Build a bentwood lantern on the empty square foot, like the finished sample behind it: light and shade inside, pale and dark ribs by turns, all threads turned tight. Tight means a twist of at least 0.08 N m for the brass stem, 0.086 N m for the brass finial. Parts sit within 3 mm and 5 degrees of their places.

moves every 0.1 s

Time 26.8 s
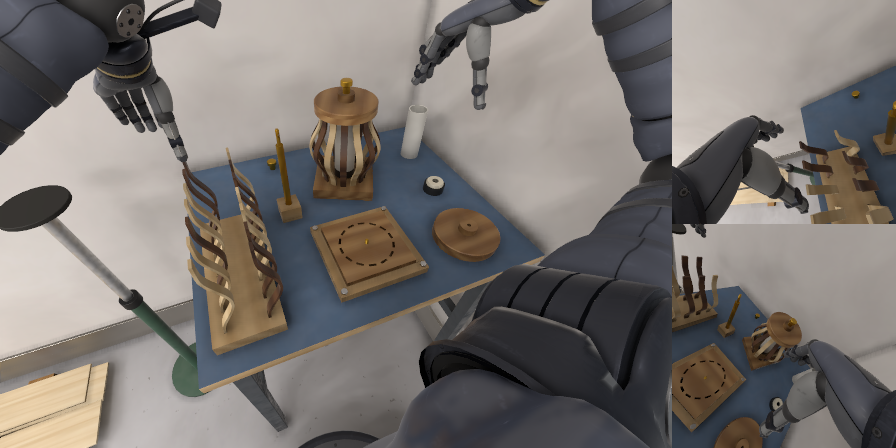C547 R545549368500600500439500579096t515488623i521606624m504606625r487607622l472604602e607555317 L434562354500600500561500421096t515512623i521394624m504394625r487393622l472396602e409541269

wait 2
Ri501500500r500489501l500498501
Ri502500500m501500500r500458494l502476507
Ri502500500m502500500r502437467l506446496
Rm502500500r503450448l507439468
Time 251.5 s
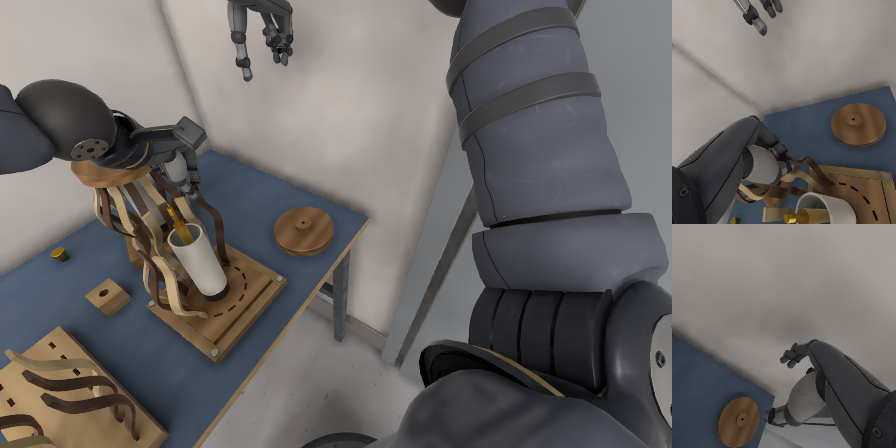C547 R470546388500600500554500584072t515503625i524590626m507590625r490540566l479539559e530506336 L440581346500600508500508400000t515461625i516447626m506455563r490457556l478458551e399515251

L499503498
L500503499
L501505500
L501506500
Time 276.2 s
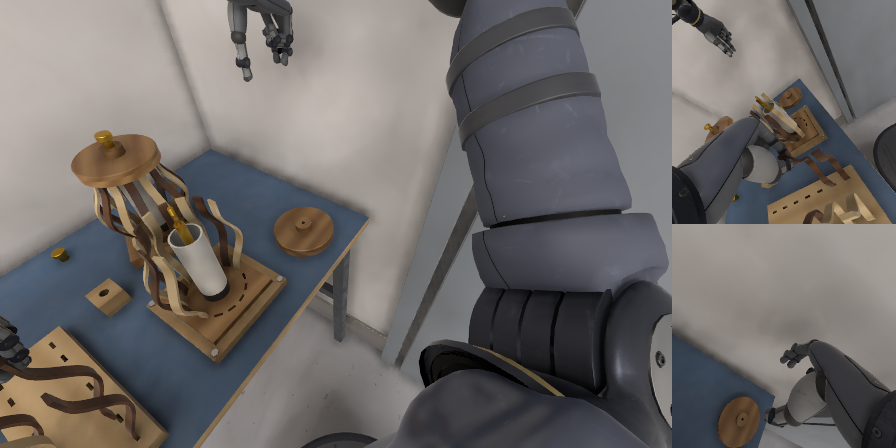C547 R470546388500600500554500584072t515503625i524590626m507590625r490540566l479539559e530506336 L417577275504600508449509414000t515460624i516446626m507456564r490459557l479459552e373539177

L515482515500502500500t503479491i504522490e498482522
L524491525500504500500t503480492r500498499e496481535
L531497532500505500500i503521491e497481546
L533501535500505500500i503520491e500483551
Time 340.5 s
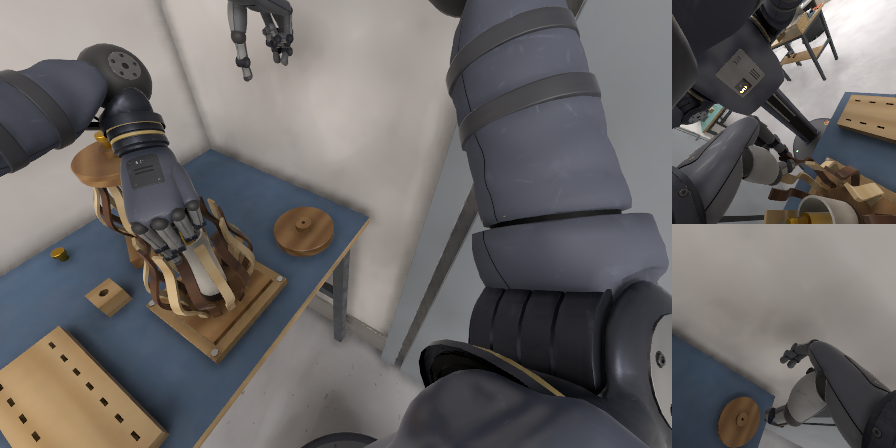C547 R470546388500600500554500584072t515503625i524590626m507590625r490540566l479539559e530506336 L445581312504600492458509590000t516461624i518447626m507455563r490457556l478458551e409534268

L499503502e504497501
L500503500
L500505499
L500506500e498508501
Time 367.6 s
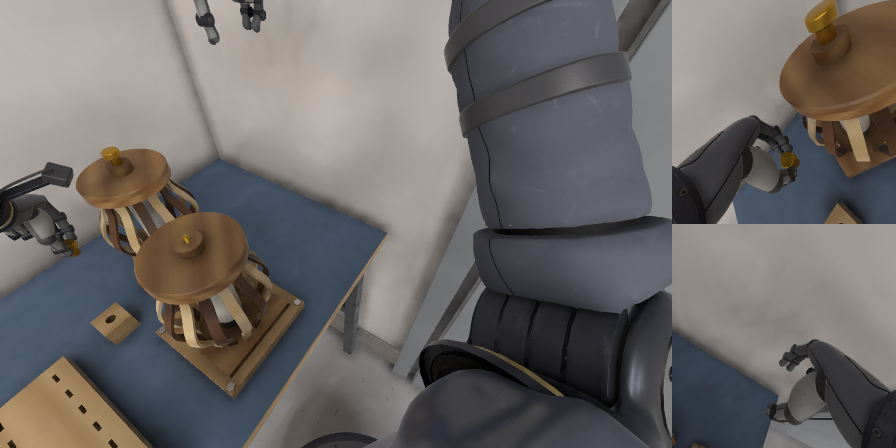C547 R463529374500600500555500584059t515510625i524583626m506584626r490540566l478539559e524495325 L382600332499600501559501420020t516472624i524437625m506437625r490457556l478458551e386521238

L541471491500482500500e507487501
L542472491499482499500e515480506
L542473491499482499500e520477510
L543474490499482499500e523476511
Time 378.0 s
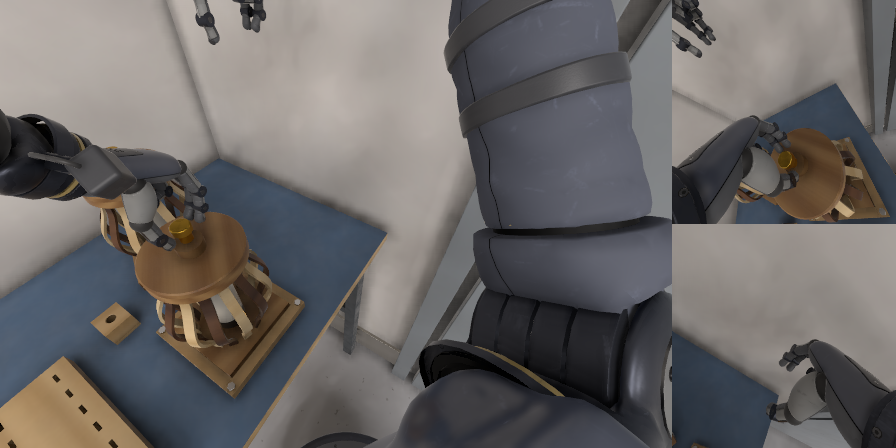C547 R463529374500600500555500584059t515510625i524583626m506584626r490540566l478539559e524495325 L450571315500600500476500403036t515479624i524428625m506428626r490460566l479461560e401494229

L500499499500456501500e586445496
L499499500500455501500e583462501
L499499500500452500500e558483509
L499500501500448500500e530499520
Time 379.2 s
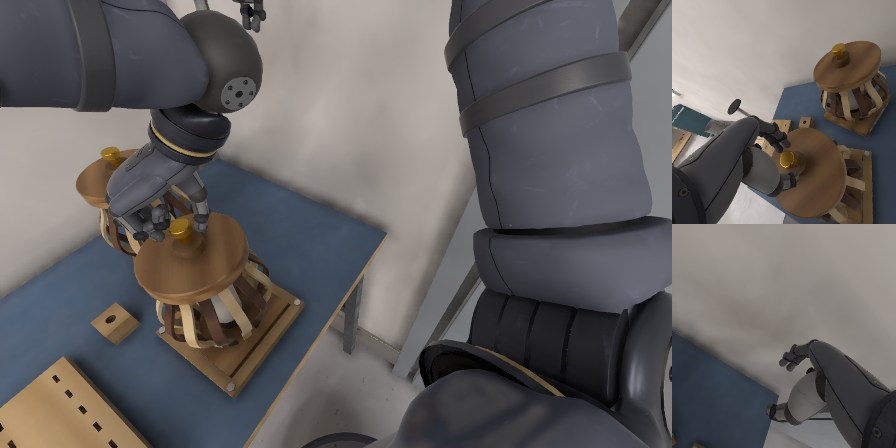C547 R463529374500600500555500584059t515510625i524583626m506584626r490540566l478539559e524495325 L449570315499600500598501518036t515479624i524428625m506428626r490460566l479461560e431497257

L501501499500490499500
L501500499500497500500
hold
hold
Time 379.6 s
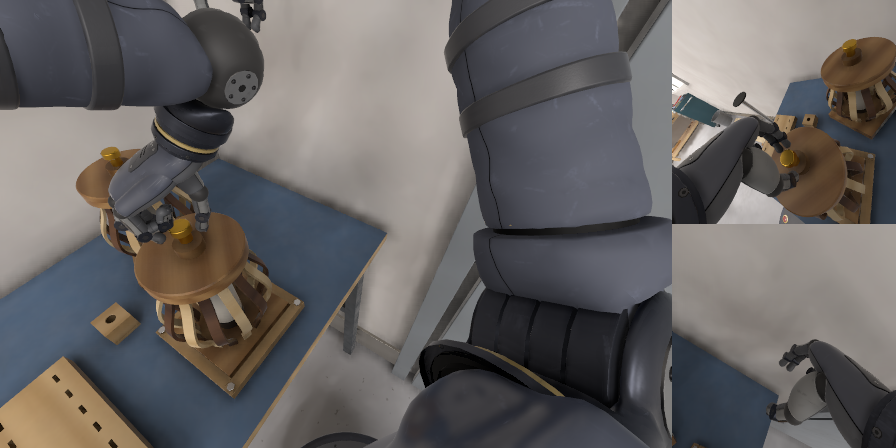C547 R463529374500600500555500584059t515510625i524583626m506584626r490540566l478539559e524495325 L449571315499600500597500523036t515479624i524428625m506428626r490460566l479461560e430499259

Lt500495500i500503500m500505500
Li500504500
Lt500495500m500505500
Lt500495500i500504500m500506500
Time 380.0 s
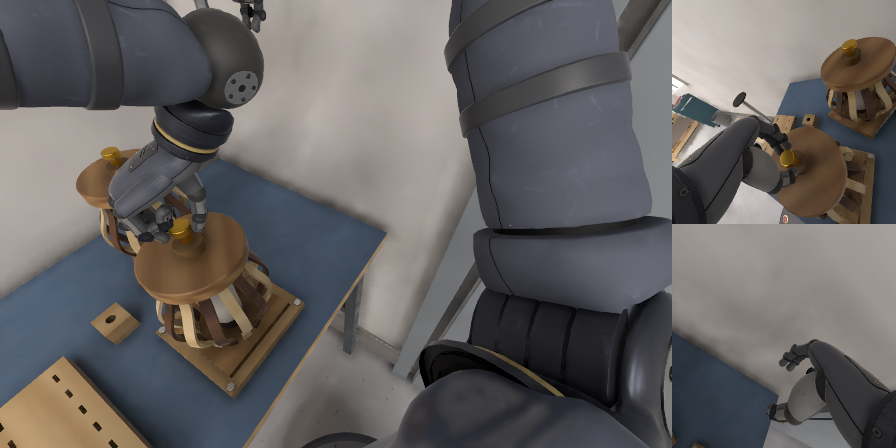C547 R463529374500600500555500584059t515510625i524583626m506584626r490540566l478539559e524495325 L449571315500600500597500523026t515474624i524432625m506433626r490460566l479461560e430499258

Lt500496500i500504500m500505500
Lt500496500m500506500
Lt500499499i500499500m500501499
Lt500493498i499502499m500503498r500500499l500500499
Lt501488497i499504499m500505497r500500497l500500497
Lt501485496i499506498m500507497
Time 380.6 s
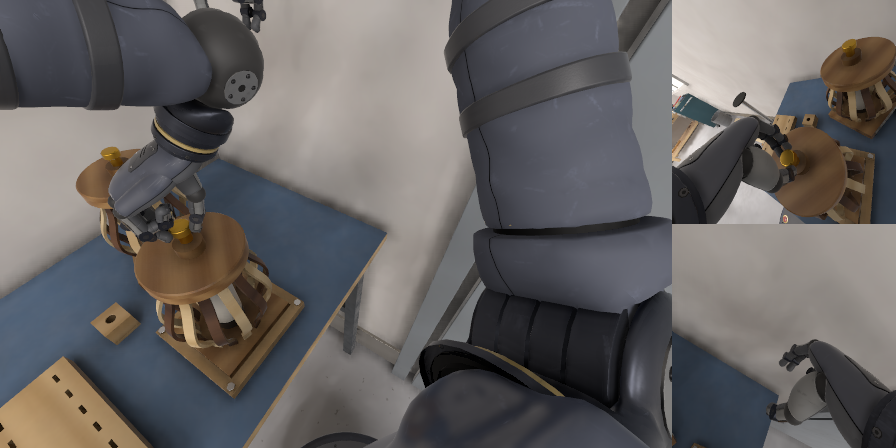C547 R463529374500600500555500584059t515510625i524583626m506584626r490540566l478539559e524495325 L449571315500600500597500523020t515470624i523434625m506437625r490460564l479461558e430499258

L500500500500501500500t501487496r500500497l501500497
L499500500500506500500t501487496i499506498m500507497r500500497l501499497e491505501
L499501500500511500500i499506499e483510501
L499501500500515500500r500500497l500500498e478513501
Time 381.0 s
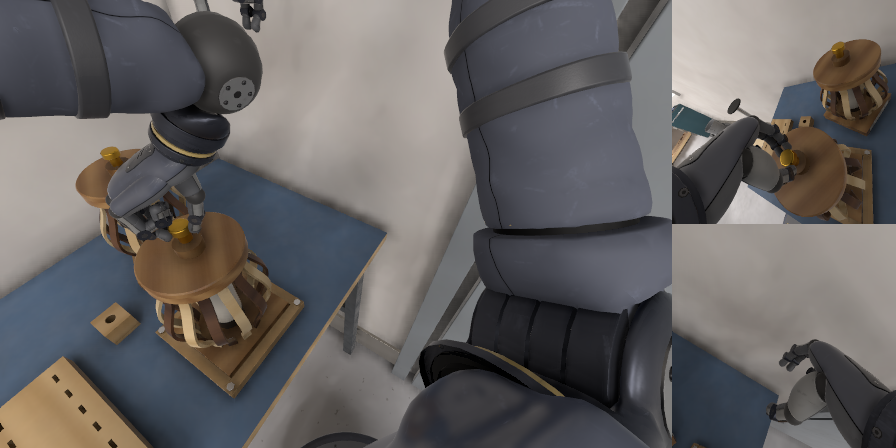C547 R463529374500600500555500584059t515510625i524583626m506584626r490540566l478539559e524495325 L449570315500600500599500511019t515470624i523434625m506437625r490460561l479460555e426501259

L500500500500520500500m500507498l500500498e474516501
L500501500500527500500r500499497l500500498e471515497
L500501500500535500500
L500501500500543500500r500499498l500499498
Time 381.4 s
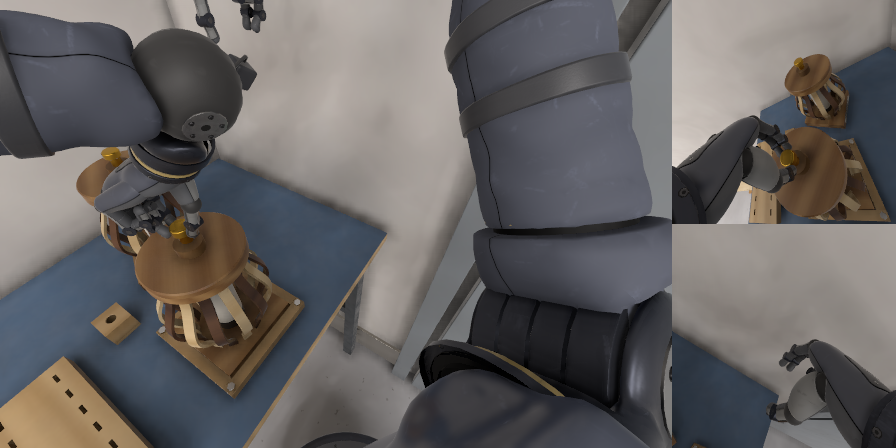C547 R463529374500600500555500584059t515510625i524583626m506584626r490540566l478539559e524495325 L449571315499600500594501466019t515470624i523434625m506437625r490459558l479460553e414506257

L500501500500549500500e465504475
L500501501499551500500r500499498
L501501501499552500500
L501501500500552499500e460522471
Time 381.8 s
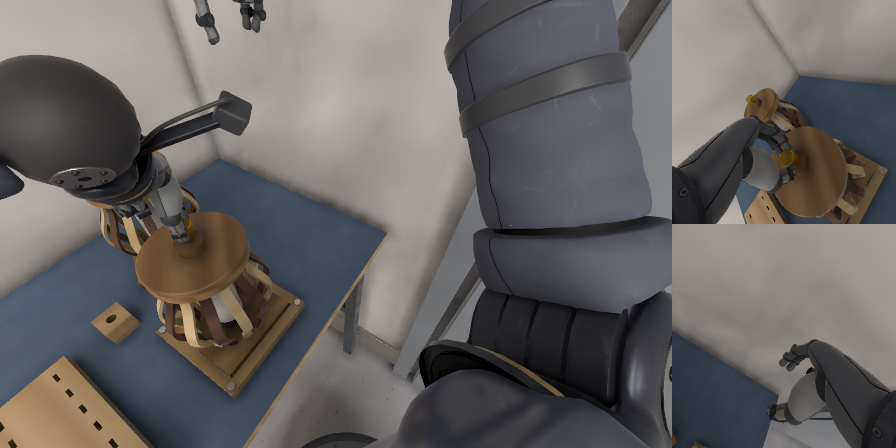C547 R463529374500600500555500584059t515510625i524583626m506584626r490540566l478539559e524495325 L449571315499600500552500415019t515470624i523434625m506437625r490458556l478459551e398511246

L501501500500551499500r499499499l500499500
L502500500500550500500
L502501500500548500500
L501501500499547500500
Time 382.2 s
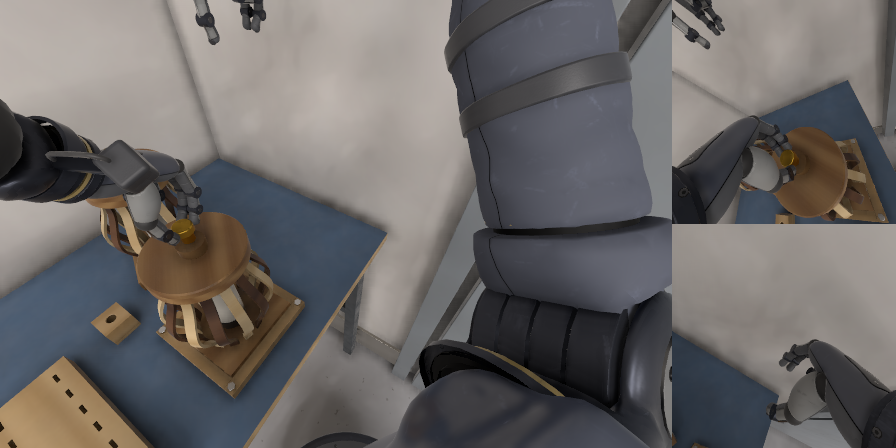C547 R463529374500600500555500584059t515510625i524583626m506584626r490540566l478539559e524495325 L449571315499600500471500404019t515470624i523434625m506437625r490457556l478458551e384523237

L501500500499546500500
L501501499499546499500
L501501499500546499500
L501500499500548500500
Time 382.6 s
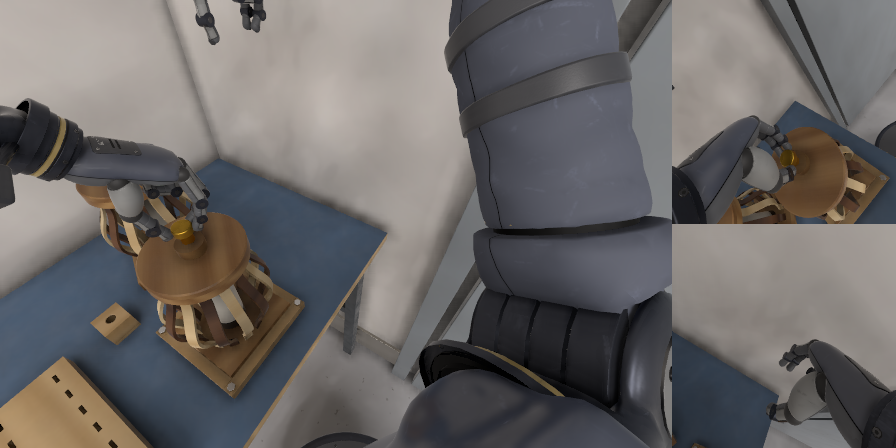C547 R463529374500600500555500584059t515510625i524583626m506584626r490540566l478539559e524495325 L449571315500600500417500444019t515470624i523434625m506437625r490457556l478458551e382537240

L501500499500550501500
L501501499499552501500
L501501498499553501500e529508538
L501500498500552501500
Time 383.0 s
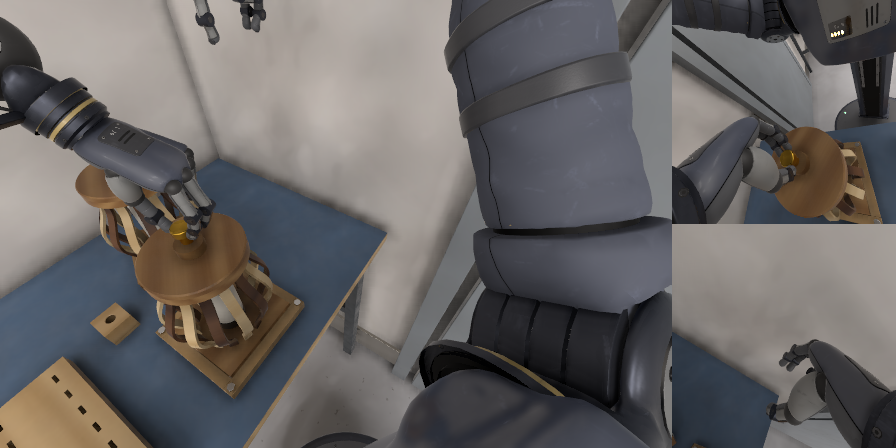C547 R463529374500600500555500584059t515510625i524583626m506584626r490540566l478539559e524495325 L449570315500600501402500519019t514470624i523435625m506437625r490457556l478458551e391545254

L500500498500552501500e535490533
L500500498499551501500e536476527
L500500498499546502500e534473521
L500500498500542502500e532466514
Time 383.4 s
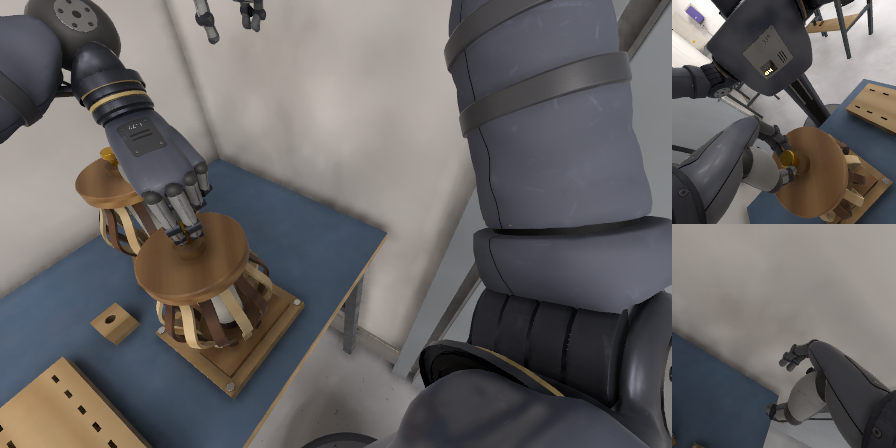C547 R463529374500600500555500584059t515510625i524583626m506584626r490540566l478539559e524495325 L449571315501600500439500579020t515471624i523435625m506438625r490457556l478458551e405538266

L499500498500538502500e534454508
L498500498500533502500e536450503
L498500499500526502500e532461501
L498500499500519501500e525474500
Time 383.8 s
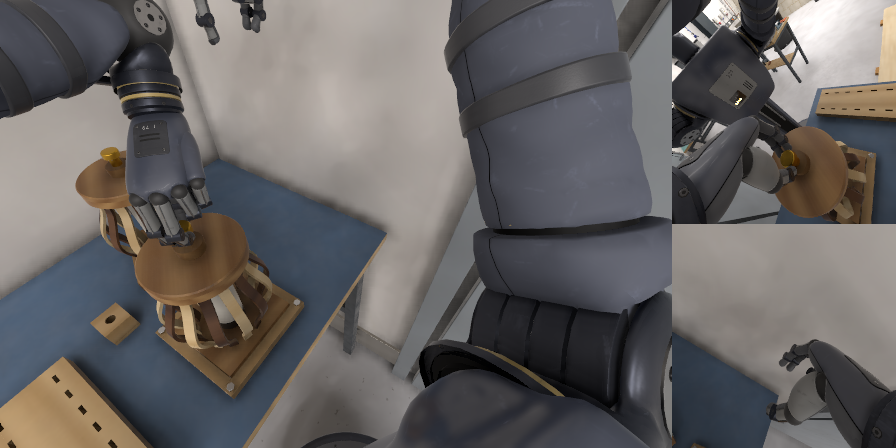C547 R463529374500600500555500584059t515510625i524583626m506584626r490540566l478539559e524495325 L449571315501600500480500598020t515471624i523435625m506438625r490457556l478458551e419520268

L497500499500512501500
hold
hold
hold
hold
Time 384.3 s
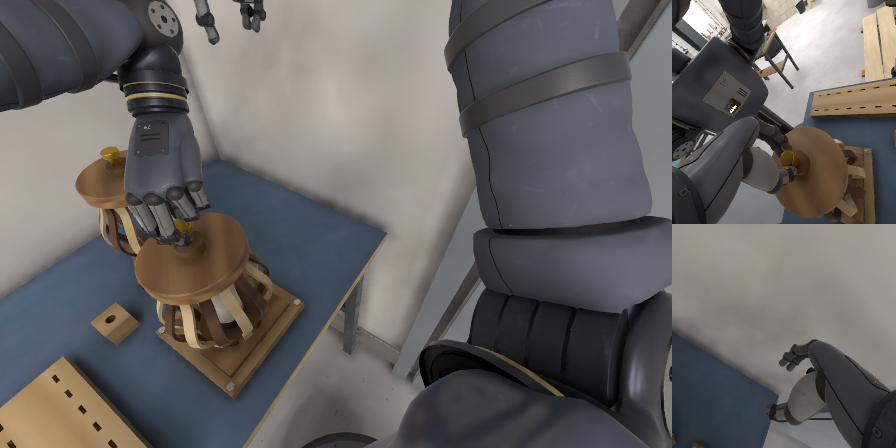C547 R463529374500600500555500584059t515510625i524583626m506584626r490540566l478539559e524495325 L450571315501600500488500599020t515471624i523435625m506438625r490457556l478458551e423517268

L498500499e504493498
Le508489497
Le509489497
Lt501492498i500502499m500503499
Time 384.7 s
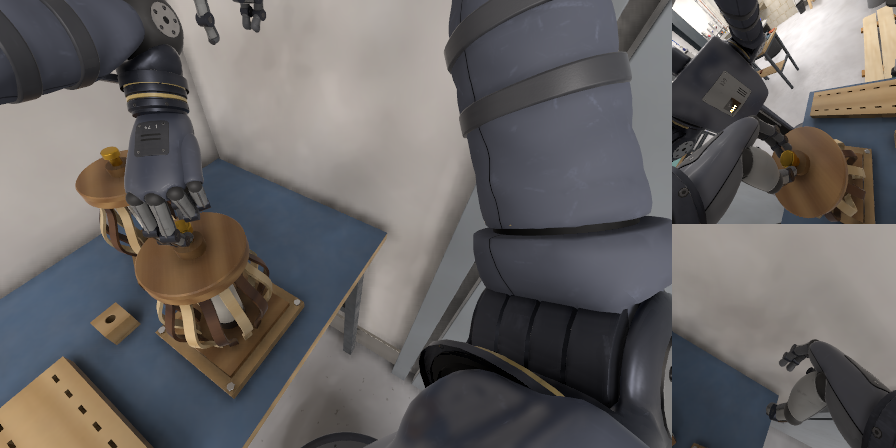C547 R463529374500600500555500584059t515510625i524583626m506584626r490540566l478539559e524495325 L450571315501600500487500599020t515471624i523435625m506438625r490457556l478458551e426514268

Lt500499500i500501500m500501500
Lt500501500i500499500m500499500
Lt500502500i500497500m500497500e496503500
L498500500500498501500t500503500i500496500m500496500
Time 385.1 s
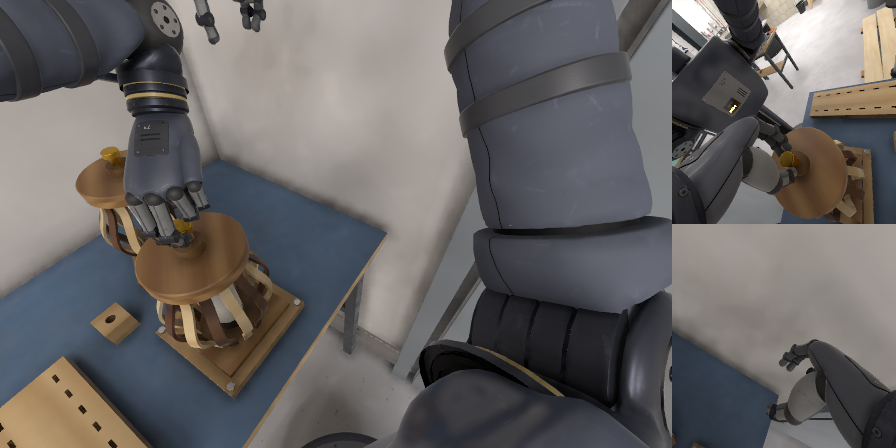C547 R463529374500600500555500584059t515510625i524583626m506584626r490540566l478539559e524495325 L449571315500600500487500599024t515474624i523434625m506436625r490457556l478458551e425514268

L499500500500495500500t500505500i500494500m500492500r500501502l500501501e493505500
L500500500500490500500i500497501r500501504l501502503e489507499
L500500499500484500500i500498500r500502507l501502506e483511498
L500500499500477500500t501501500l500500504e476515496
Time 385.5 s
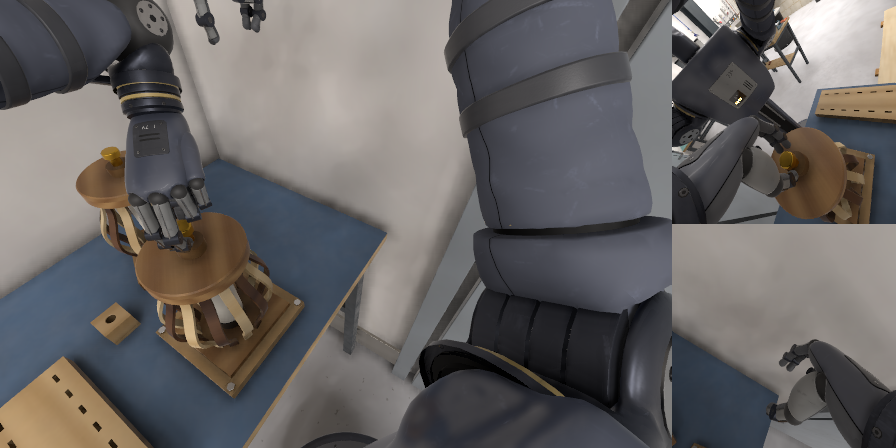C547 R463529374500600500555500584059t515510625i524583626m506584626r490540566l478539559e524495325 L449571315500600500472500596034t514478624i523429625m506429625r490459560l479460554e421517267

L500500500501469500500r500500503l500501502e469518493
L499500500501461500500r500500502l500500502e463518487
L499500500500454500500r500500502e459518480
L500500499500449499500r500500502e454522474
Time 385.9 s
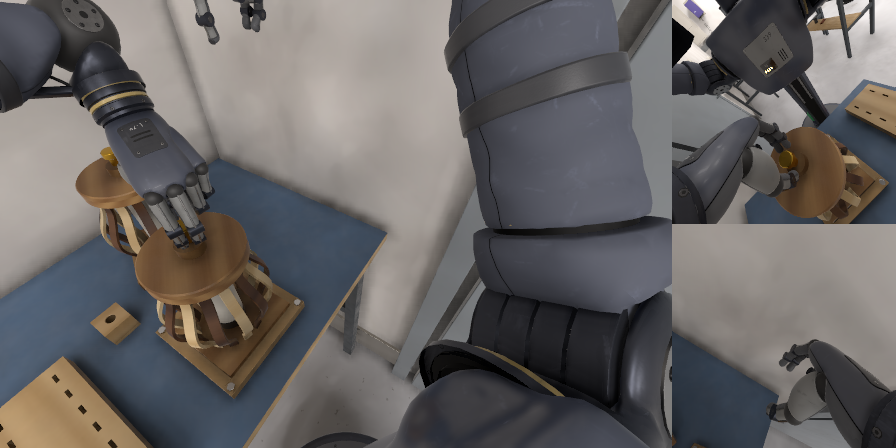C547 R463529374500600500555500584059t515510625i524583626m506584626r490540566l478539559e524495325 L449571315499600500425499566035t515479624i523429625m506428625r490460564l478460558e405525262

L500499499501447499500r500500502l501500501e455520469
L500499499501446500500
L500499499501446499500l500500501e471488459
L501499500501447499500l500501501
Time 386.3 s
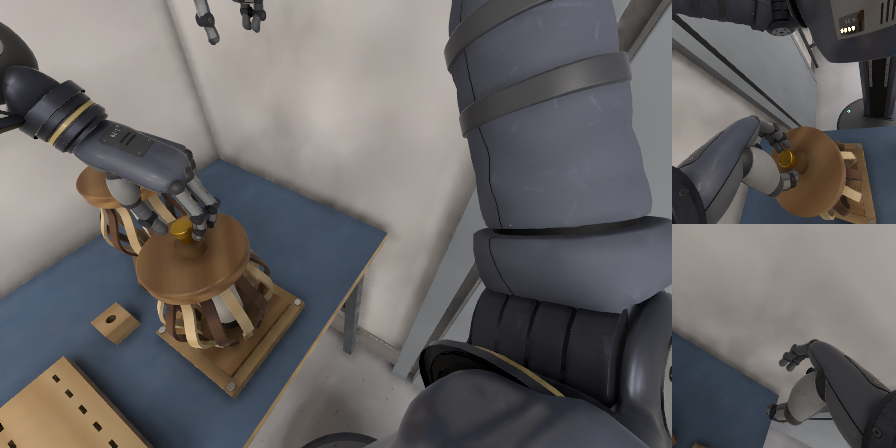C547 R463529374500600500555500584059t515510625i524583626m506584626r490540566l478539559e524495325 L449571315499600500400499492035t515479624i523429625m506428625r490460566l479460559e389527247

L501499500501447500500e490466461
L501500499501449500500
L500500499501452499500e516447471
L500500500501455499500
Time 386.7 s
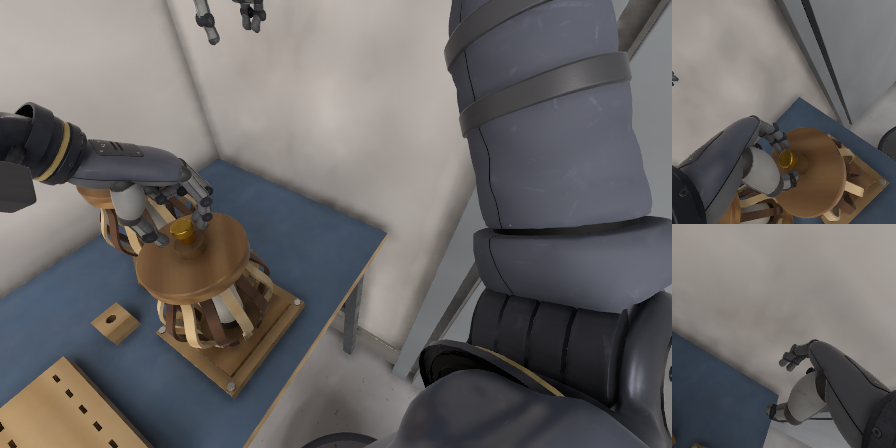C547 R463529374500600500555500584059t515510625i524583626m506584626r490540566l478539559e524495325 L449571315499600500428499431035t515479624i523429625m506428625r490460566l478461560e389510232

L501499500500457500500e552434484
L502500499500457501500
L501500500500456501500
L500499500500454500500
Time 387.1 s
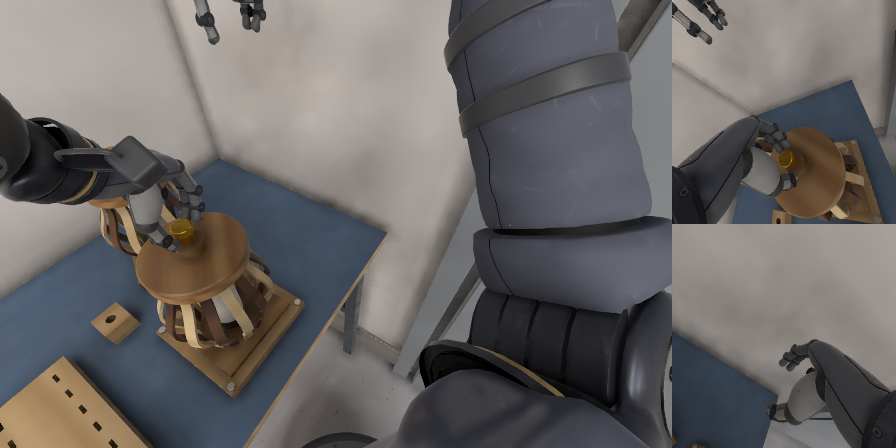C547 R463529374500600500555500584059t515510625i524583626m506584626r490540566l478539559e524495325 L450571315500600499493499400035t515479624i523429625m506428625r490460566l478461560e418482227

L498499500500451500500e583475504
L498500500500448501500e554492512
L499501501500447501500e524505522
L499501501501447501500e506513531
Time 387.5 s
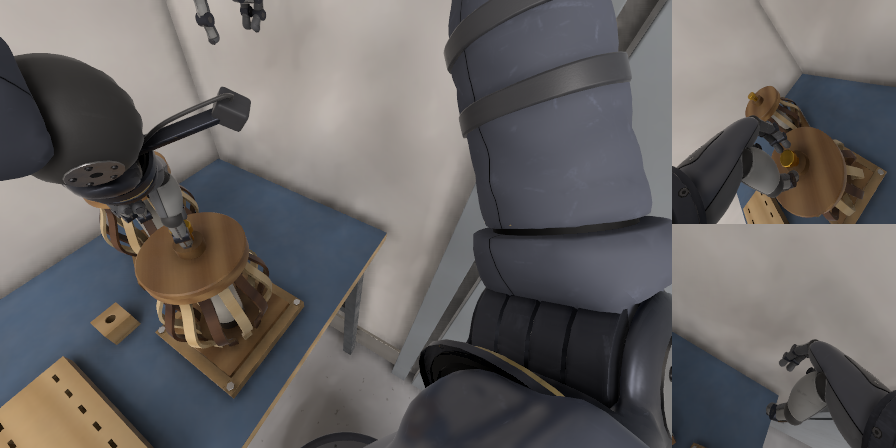C547 R463529374500600500555500584059t515510625i524583626m506584626r490540566l478539559e524495325 L449571315500600500556500417035t515479624i523429625m506428625r490460566l478461560e442477232

L500501501500446500500e495520538
L501500500500446500500e489526543
L502500499499450500500e485530542
L501501499499459500500e484530536
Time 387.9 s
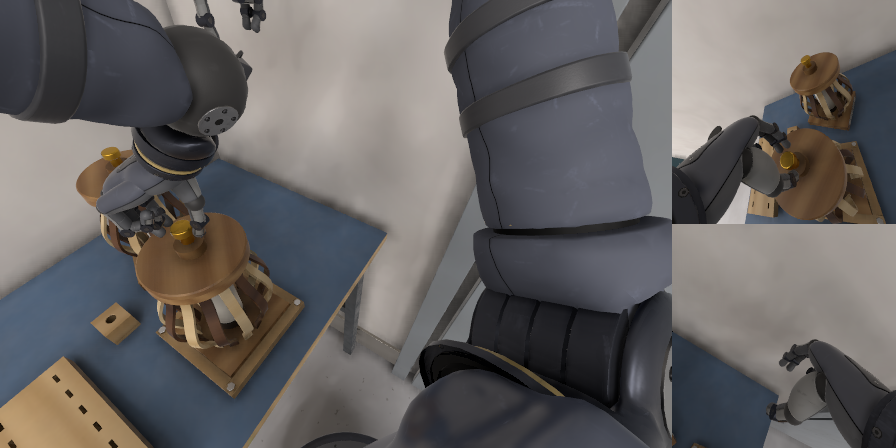C547 R463529374500600500555500584059t515510625i524583626m506584626r490540566l478539559e524495325 L449571315499600501598501482035t515479624i523429625m506428625r490460566l478461560e439487249

L500501499499468499500e485528528
L500500499499476499500e488522520
L500500499499485500500e493515513
L500501500500493500500
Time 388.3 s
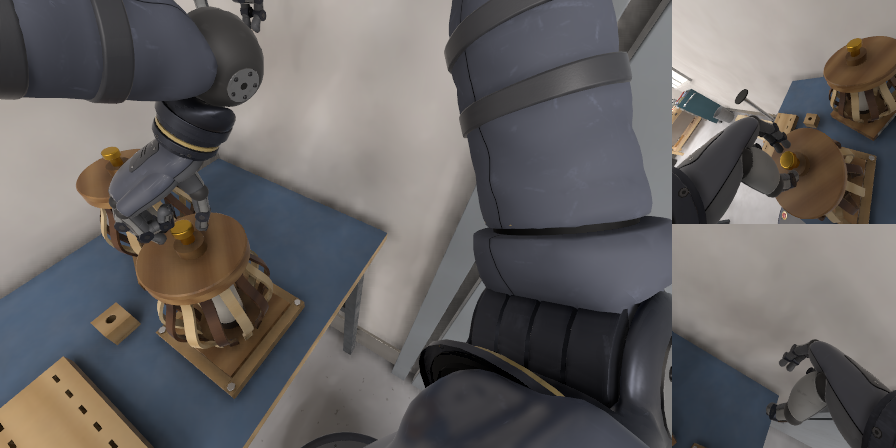C547 R463529374500600500555500584059t515510625i524583626m506584626r490540566l478539559e524495325 L449571315500600500596500528035t515479624i523429625m506428625r490460566l478461560e435496257

hold
hold
hold
Lt500495500i500503501m500505500
hold
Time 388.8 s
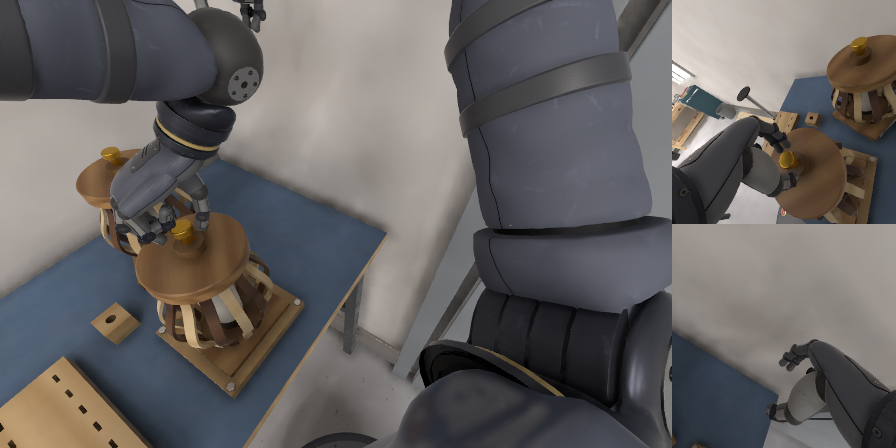C547 R463529374500600500555500584059t515510625i524583626m506584626r490540566l478539559e524495325 L449571315500600500595500530035t515478624i523429625m506428625r490460566l478461560e434497258

Lt500495500i500504500m500505500
Lt500496500i500506500m500505500
Lt500496500i500506500m500505500
Lt499501500i500506500m500505500
